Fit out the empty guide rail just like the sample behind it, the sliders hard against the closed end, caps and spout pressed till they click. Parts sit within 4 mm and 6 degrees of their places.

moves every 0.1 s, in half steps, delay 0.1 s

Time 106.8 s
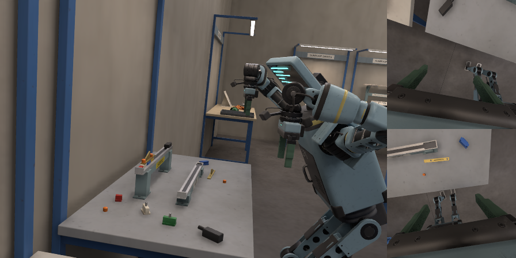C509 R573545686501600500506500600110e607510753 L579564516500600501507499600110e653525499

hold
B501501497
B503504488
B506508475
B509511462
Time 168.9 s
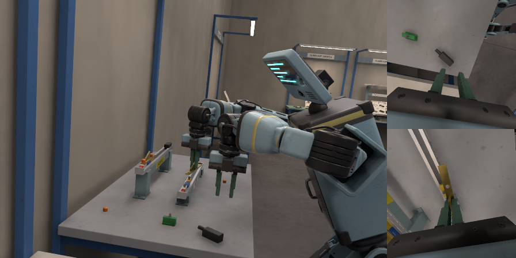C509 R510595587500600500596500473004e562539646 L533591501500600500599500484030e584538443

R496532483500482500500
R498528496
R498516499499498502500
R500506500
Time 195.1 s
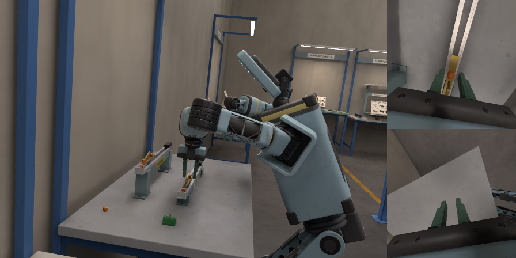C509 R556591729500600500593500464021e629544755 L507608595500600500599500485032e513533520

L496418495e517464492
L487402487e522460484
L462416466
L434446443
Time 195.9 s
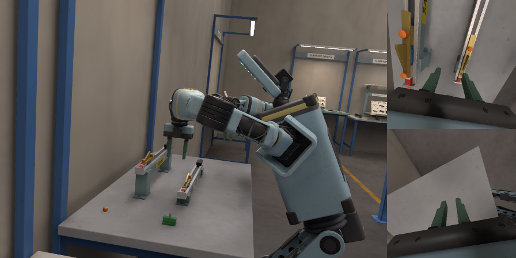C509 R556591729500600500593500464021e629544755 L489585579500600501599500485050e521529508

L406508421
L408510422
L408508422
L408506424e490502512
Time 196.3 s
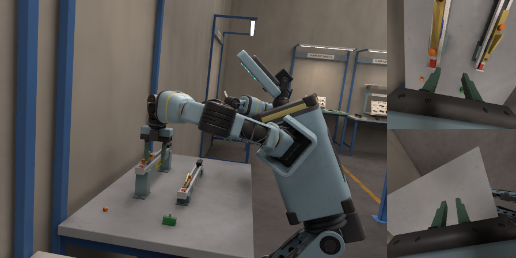C509 R556591729500600500593500464021e629544755 L470587562500600501599500485050e522533505

L407508423
L406508425499500502500
L410518426
L417528433
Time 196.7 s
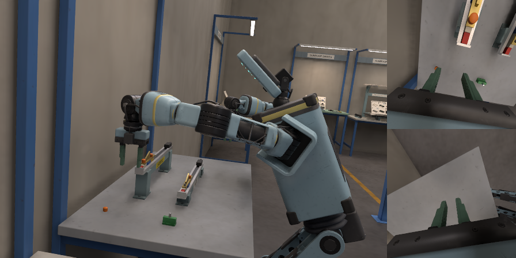C509 R556591729500600500593500464021e629543755 L450588545500600501599500485050e518535509

L439554451
L460576470499500502500
L480586487e485532516
L492582497
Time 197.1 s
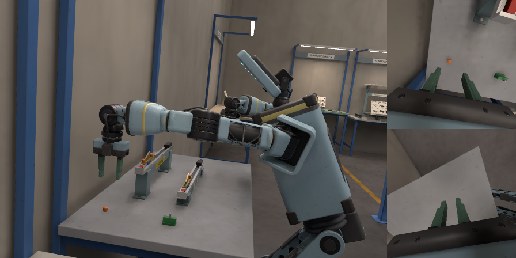C509 R556591729500600500593500464021e629543755 L437599534501600500599499485050e512542517

L499560502
L500540500
L500518500
hold
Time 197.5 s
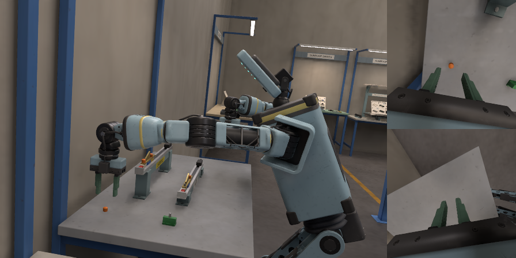C509 R556591729500600500593500464021e629543755 L436612533500600500599500484050e511547518

hold
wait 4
L499500502
hold
hold
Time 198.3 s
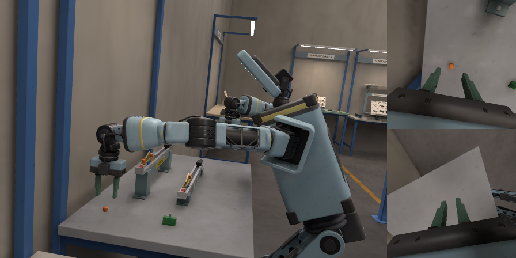C509 R556591729500600500593500464021e629543755 L436613533500600500599500485050e511547518

hold
L498516499
L497532501
L499544502
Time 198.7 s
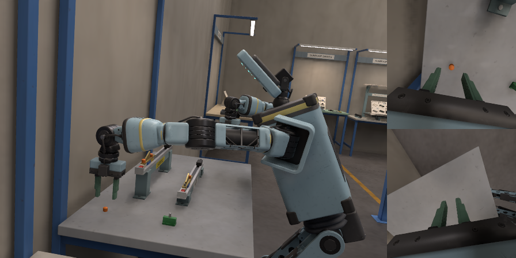C509 R556591729500600500593500464021e629543755 L436615533500600500599500485050e511548518

L499544502
L500540500
L500532500
L500518500
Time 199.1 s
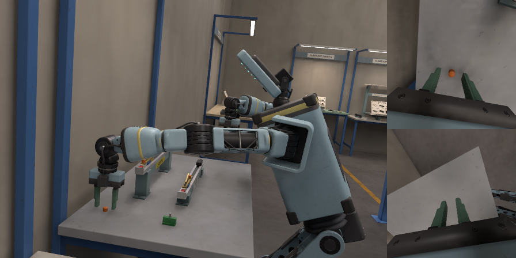C509 R556591729500600500593500464021e629543755 L436624534500600500599500484050e510552519

L500508500
hold
hold
L500498500500500500460
L500498500500500500460
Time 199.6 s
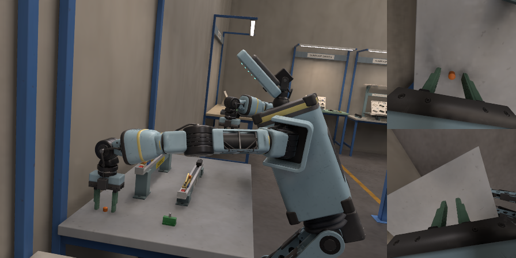C509 R556591729500600500593500464021e629543755 L436626534500600500599500484050e510554520

L500500500500500500460
L500500500500500500467
hold
hold
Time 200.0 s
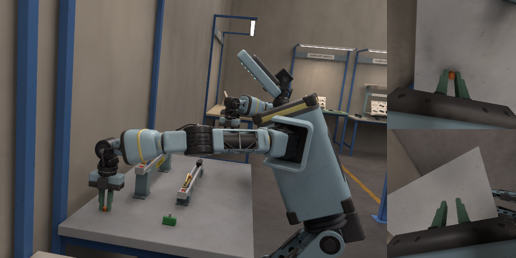C509 R556591729500600500593500464021e629543755 L436626534500600500599500484015e510554520

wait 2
L511482505
L525466513e514466471
L547462523e522464455
L566470535e533468445
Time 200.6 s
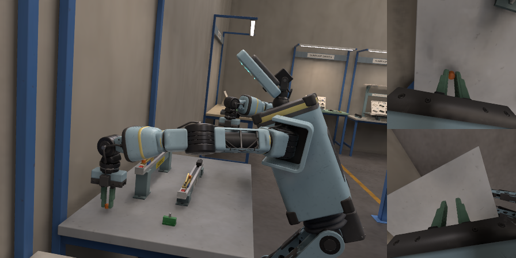C509 R556591729500600500593500464021e629544755 L438622535500600500599500484015e512550516

L580472542
L595470549
L601464553
L602464556
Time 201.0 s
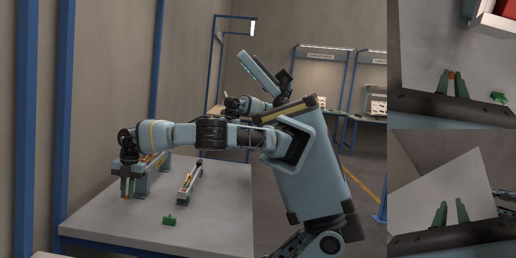C509 R556591729500600500593500464021e629544755 L455615544499600500599501485015e520544504

L604464557
L604464557e519486481
L603466554e515484488
L603466554e510486492
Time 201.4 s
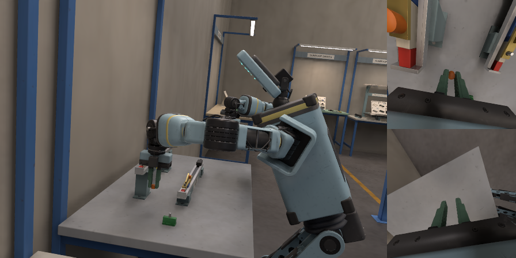C509 R556591729500600500593500464021e629543755 L477607557499600500599501485015e526542497

L596470550e504484500
L582470546498500499500e498480506
L564484534
L540498523
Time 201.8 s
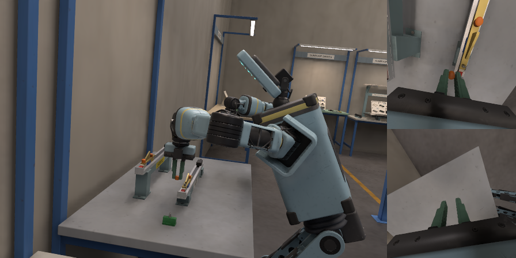C509 R556591729500600500593500464021e629544755 L497601567500600500599500485015e527539497

L522512514
L508514505
L502510501
hold
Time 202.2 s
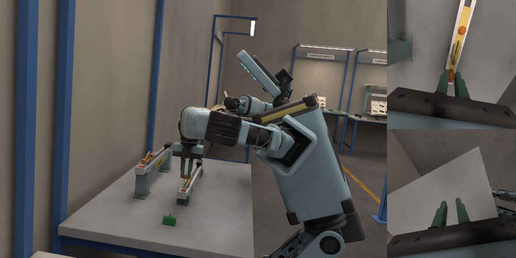C509 R556591729500600500593500464021e629544755 L503602571500600499599500485015e526538498

hold
hold
L500500500
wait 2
L500508496
L500516493
L500520493
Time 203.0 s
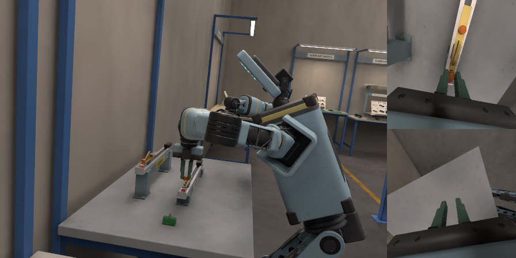C509 R556591729500600500593500464021e629544755 L503603571500600500599500485015e526539497

L499518497
L500516500
L500514500
L500510500
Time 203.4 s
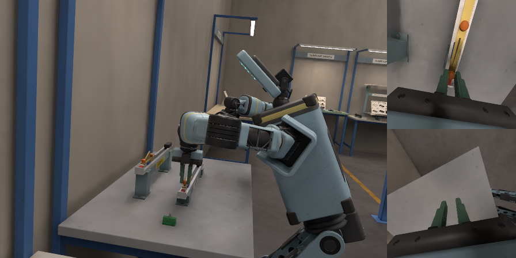C509 R556591729500600500593500464021e629544755 L503607570500600500599500485015e526541497

hold
hold
L500508500
L500516500
L500520500
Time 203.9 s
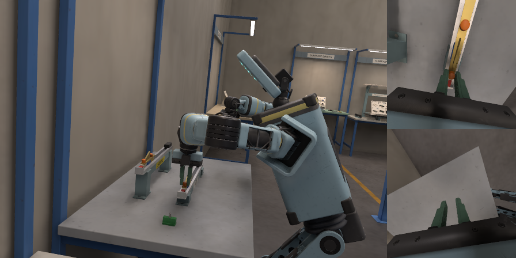C509 R556591729500600500593500464021e629544755 L503608570500600500599500485015e526541497

L500524500
hold
hold
L500512500501500498500
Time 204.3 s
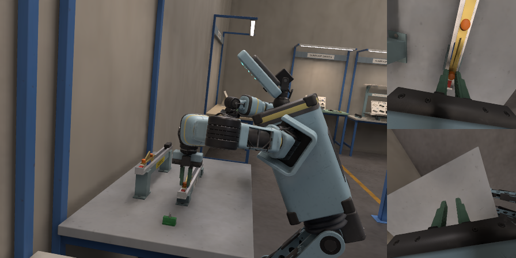C509 R557591729500600500593500464021e629544755 L503609570499600499599500485016e526541497

L499504497
L499496497
L501490498
L500490500
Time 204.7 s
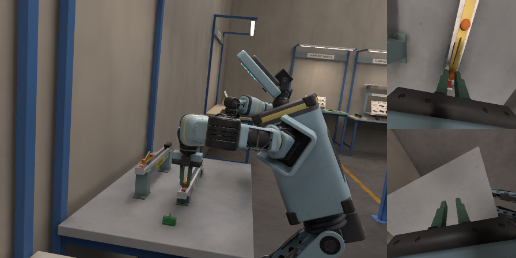C509 R556591729500600500593500464021e629544755 L503609570500600500599500485015e526542497

hold
hold
hold
L500494500500500500517
L500498500
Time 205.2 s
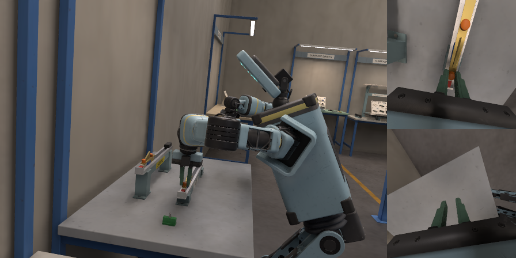C509 R556591729500600500593500464021e629544755 L503608570500600500599500485015e526542497

hold
hold
hold
L500476500500500500520e504488498
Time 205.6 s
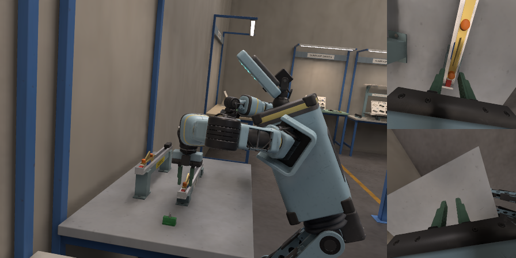C509 R556591729500600500593500464021e629544755 L503608570500600500599500485032e526542497

L500448500e507480497
L500418500e509472497
L503402499e510468499
L503410499
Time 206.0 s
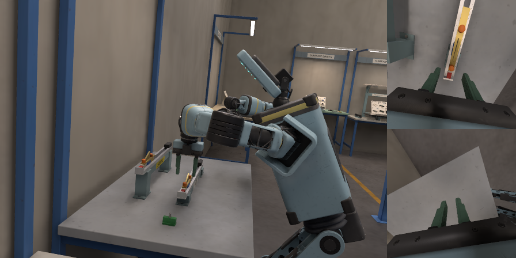C509 R556591729500600500593500464021e629543755 L503595570500600500599500485052e528538496

L500434500
L500466500
hold
hold
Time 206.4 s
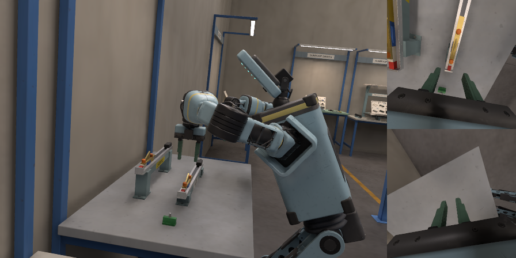C509 R556591729500600500593500464021e629543755 L503583570500600500599500485052e529533497

hold
hold
hold
hold
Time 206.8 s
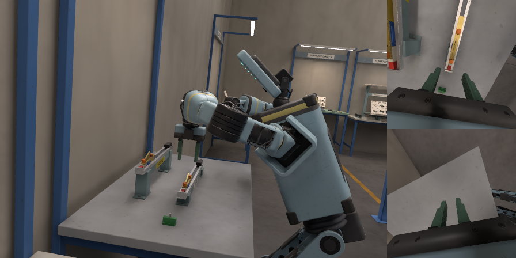C509 R556591729500600500593500464021e629543755 L503583570500600500599500485052e529533497

hold
hold
hold
